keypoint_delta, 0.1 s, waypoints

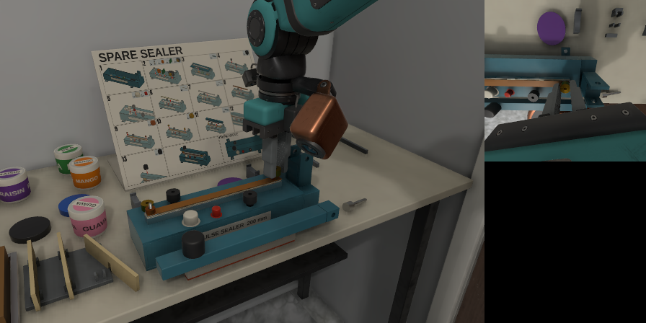R 57 293 565, 0 100 0, 73 0 68, 18. Camera 379, 0 45 89, 100 0 0

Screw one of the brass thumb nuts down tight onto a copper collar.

R500500501495500490504500509
